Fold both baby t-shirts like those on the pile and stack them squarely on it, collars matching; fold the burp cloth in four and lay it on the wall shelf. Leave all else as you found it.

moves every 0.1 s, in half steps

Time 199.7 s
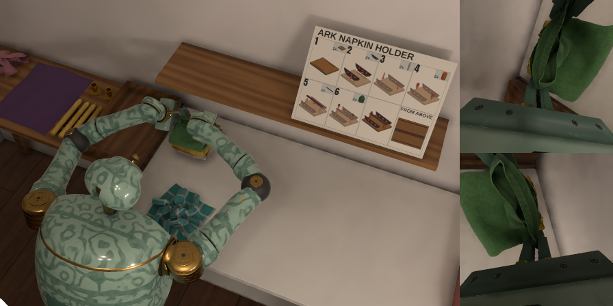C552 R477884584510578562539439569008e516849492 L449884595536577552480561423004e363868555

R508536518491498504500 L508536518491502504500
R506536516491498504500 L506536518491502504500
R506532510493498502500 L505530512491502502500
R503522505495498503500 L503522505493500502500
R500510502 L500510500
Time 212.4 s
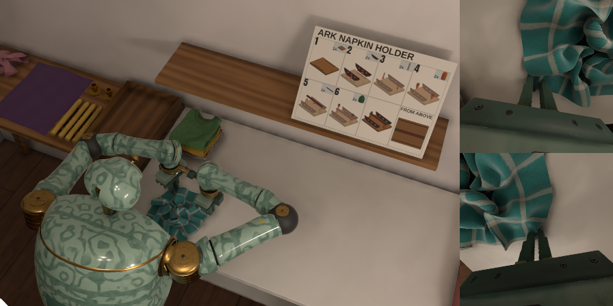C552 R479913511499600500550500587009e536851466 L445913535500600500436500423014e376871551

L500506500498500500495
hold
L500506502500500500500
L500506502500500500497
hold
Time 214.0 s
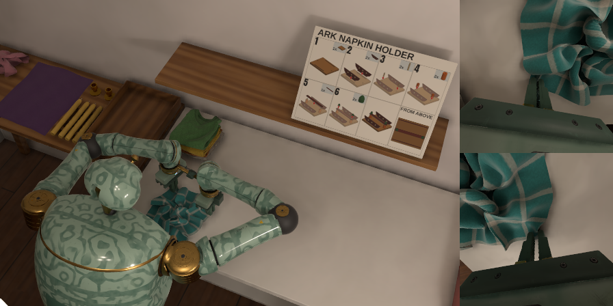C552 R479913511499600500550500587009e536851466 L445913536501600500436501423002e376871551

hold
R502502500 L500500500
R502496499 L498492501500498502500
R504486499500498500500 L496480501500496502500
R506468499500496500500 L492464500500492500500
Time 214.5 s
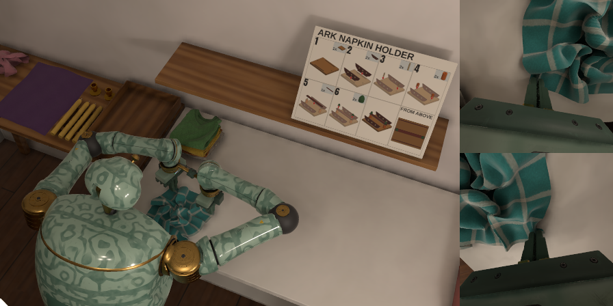C552 R479912511499600500550501587002e536850465 L445912536500600500437500423002e376869552

R508450502500496498500 L488452499500490498500e490466506
R510446502502496499500 L485446501502490499500e488462505
R512446501505494497500 L483446502505488497500
R515448499509494496500 L481448502507488496500
R515448499510496494500 L479450501509488496500
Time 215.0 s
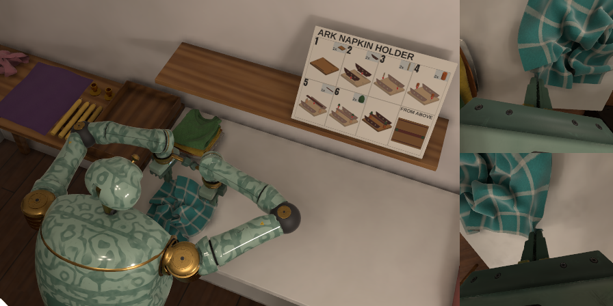C552 R483898512501600504545496589002e536843461 L441897536503600504446505416002e371857553

R516450500510496494500 L477450501509486496500
R518452500510496494500 L477452503509488496500
R516460500507498496500 L479462501507490496500
R512472501505498497500 L485474501505492497500
R506486499 L492486500
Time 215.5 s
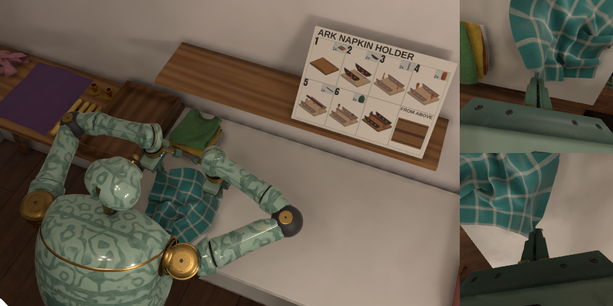C552 R487887512505599512542487590002e537838456 L436887537506599511455513412002e365846554

R502496499
hold
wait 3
R498500500
hold
hold
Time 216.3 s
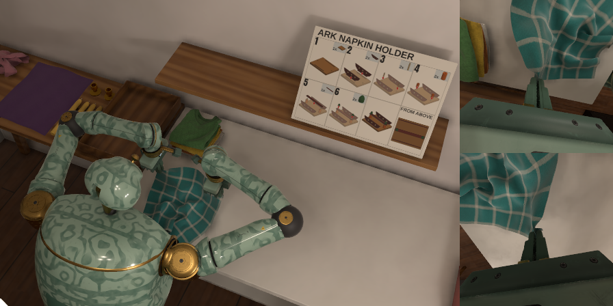C552 R487886512506599512542487590002e537838456 L435886537506599512455513412002e365846554

R500500500
R500500500502500500500
hold
R500492498502500499500 L498492500502500499500
R501482496505498497500 L496482499507498498500
R503468495507498496500 L491468496509498496500e495478497
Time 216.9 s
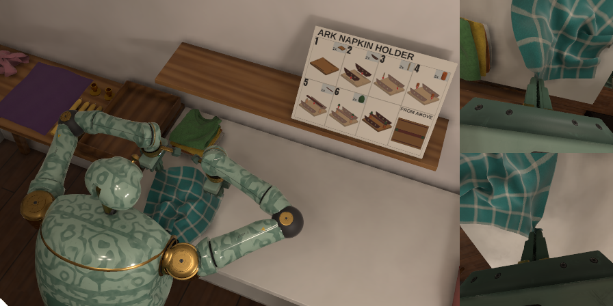C552 R488884512506599514541484590002e537838455 L435884537507599514456516412002e365844553

R506454491511498496500 L487454493512498495500
R506448491512498495500 L487448493512496495500
R507444489514498493500 L488446491514496495500
R505444489514498493500 L488446491514496493500
R503446488514498495500 L488446489514496493500
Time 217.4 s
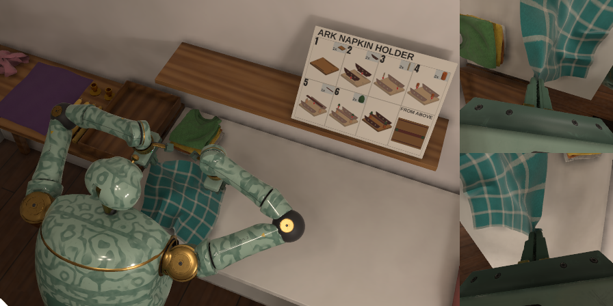C552 R489872510511596525539473588002e537833448 L432872535511596525459527413002e361832551

R502446490512498495500 L489446487514496495500
R501446488512498495500 L489446485512498495500e493456480
R499446485512498495500 L490448483511498496500e493458480
R497448485511498496500 L490448483511498496500e493458478
R496448483509498496500 L490448481509498496500
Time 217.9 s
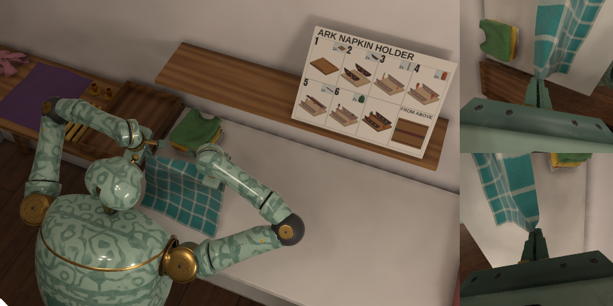C552 R490856506515592537535460585003e536827443 L429856531516592537463540416002e359820545

R494448480509500496500 L491448479509498496500
R493446480510500494500e493480488 L489448479511496496500
R491448477510500494500e495486495 L489448477511496496500
R493456480509498496500e495490495 L491456479509498496500
R494466484507498498500e495492495 L494468484507500498500
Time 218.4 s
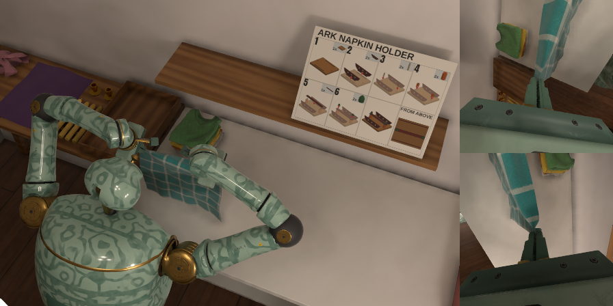C552 R488842501518587546532451581003e534823439 L426842525518587545467549419002e356808537

R494478490504500499500e496494499 L496478491505500497500
L497490495
L499498498
hold
hold
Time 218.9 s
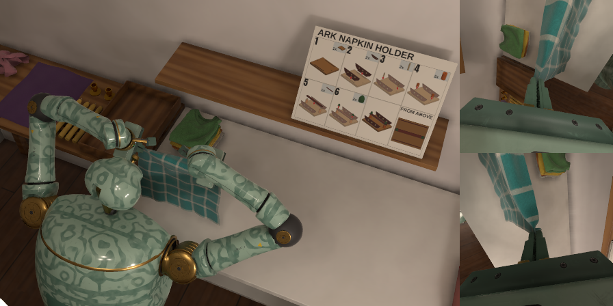C552 R487840500518586547532449580003e533822439 L426840524519586547468551420002e355806535

R500498498
hold
hold
hold
hold
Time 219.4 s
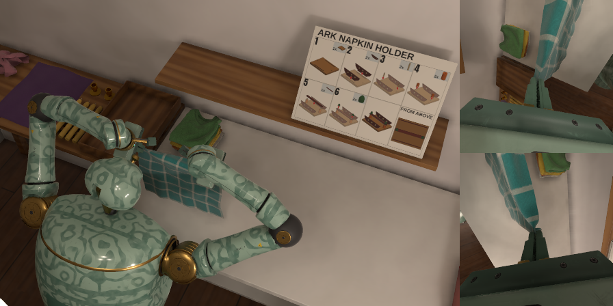C552 R487840499518586547532449580003e533822439 L426840524519586547468551420002e355806535

hold
hold
R498500501 L498498501
R495498503 L495498503 B499498500
R492498506 L492500506 B498496500
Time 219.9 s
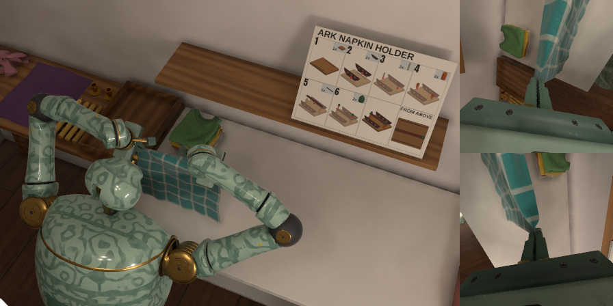C552 R487840500519586547532449580003e533822439 L426840525519586547468551420002e355806535

R490500506 L492498506 B498495499
R487500509 L487498509 B497493499
R486498515 L485500513 B496491499
R484498515 L482498514 B495490499
R482498516 L482498516500498500500 B495488499
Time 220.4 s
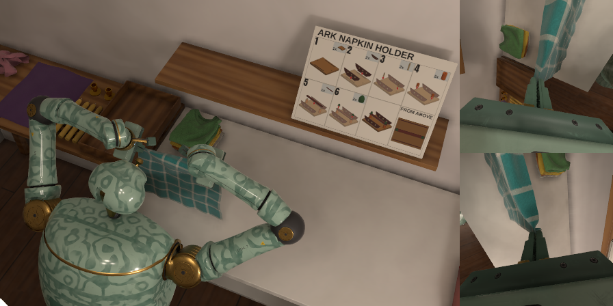C552 R487840500519586547532450580003e535820440 L426840524519586547468551420002e354808534

R477498519 L479498518 B495487499
R478500522500498500500 L479498520 B494487499
R476500521 L476500521 B493486499
R476498521 L475498521 B493485499
R478498522 L477498519 B494485498
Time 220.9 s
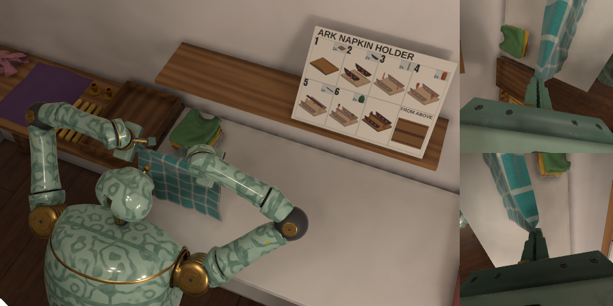C552 R487840499519586547532450580003e537816441 L426840524519586547468551420002e353811530

R478500522 L477500519e479516509 B494486498
R476500521 L476500521502498500500 B494486499
R477498519 L477498519 B494486499
R479498518 L479498518 B494487499
R481500518 L482498516 B495489499
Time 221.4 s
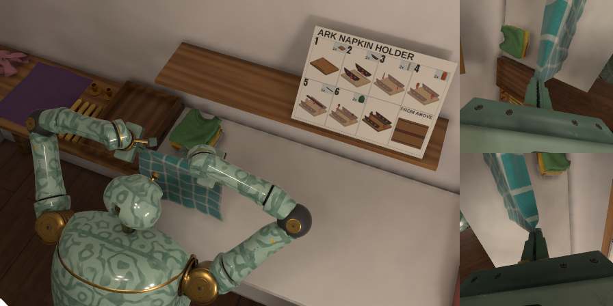C552 R488840499519586547533450580003e539813441 L426840524519586547468551420002e353815526

R482500516 L482498514 B496490499
R484498515502498500500 L484498515 B496491499
R489498510 L489498510 B496492499
R492498506 L490498506 B497494499
R493498504 L493500504 B498496500
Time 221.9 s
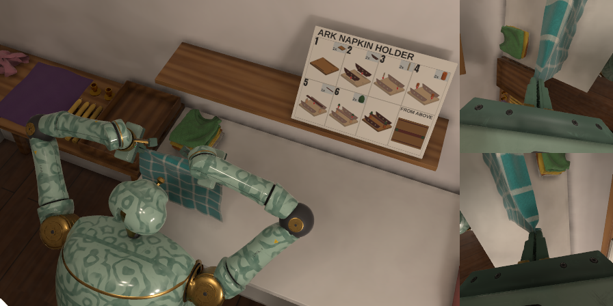C552 R488840499518586547532449580003e540812441 L427839523519586547468551420002e353817523

hold
R498500501 L498500501
hold
hold
hold
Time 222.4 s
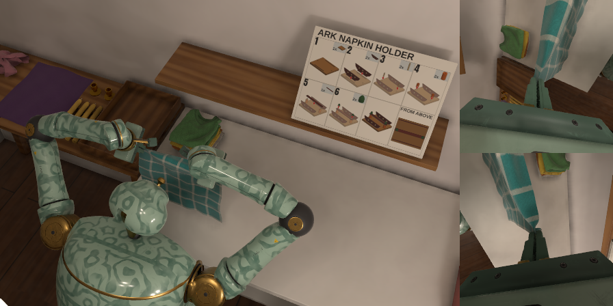C552 R488840499518586547532449580003e540812441 L426840524519586547468551420002e353817523

R502496507498500500500 L498496508
R505496515 L500496518498500501500
R510496529498500500500 L507496530
R517494539498500500500 L515494539498500500500
R518494543498500501500 L518494543498500500500e511504505
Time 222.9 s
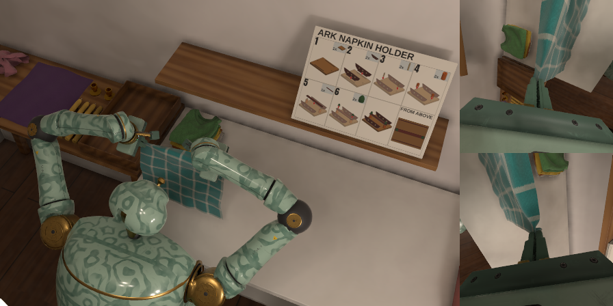C552 R490839505518587545532451581003e539813445 L428839530518587545467549419002e354819524

R516496545 L518494545
R518496543500500500500 L518494543500500500500
R518498543498500500500 L518498543
R518500543 L518500543498500500500
R516500543500500502500 L518498545498500500500
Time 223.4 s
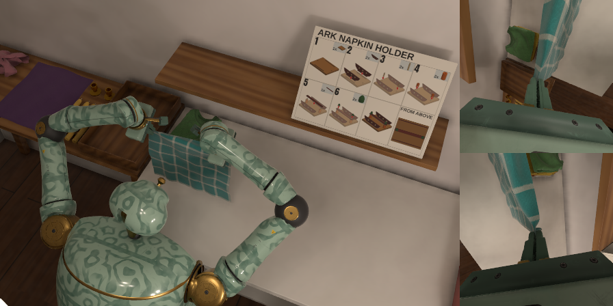C552 R495839518518588543532453582003e538817451 L433839543517588543467547418002e359822527

R516502543500500502500 L516500543
R518504543498500500500 L517504541500500502500
R518506543498500500500 L518506543498500501500
R517508541498500501500 L519508542
R513506532 L512506534
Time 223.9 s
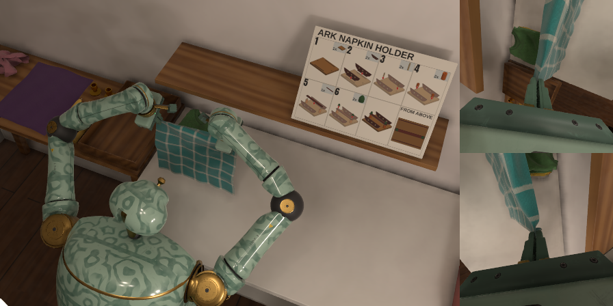C552 R500840530516590541533456584003e535821458 L438840555516590541466544417002e366826530

R507506522 L507506522500500500500e516518510
R501514504500500500500 L501514502498500500500
R495526486498500501500 L497526487498500501500
R493530480e513516499 L493530480498500501500
R491528477496502501500 L491528477496500501500
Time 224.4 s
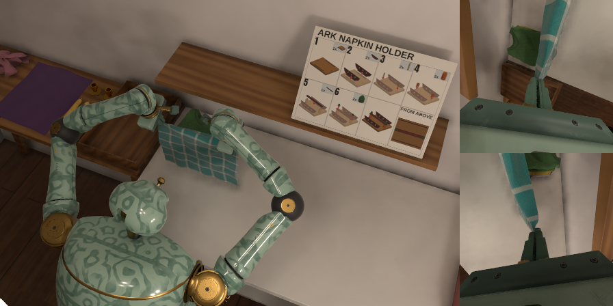C552 R500846531516591539533458584002e537824460 L438846555516590540466543416002e366830532

R491526477 L489526477493500502500
R490524475496500501500 L488524474
R490522473495500503500 L488522472496500501500
R489520471495500503500 L488522472493500502500
R489520471493500502500 L489522471493500502500
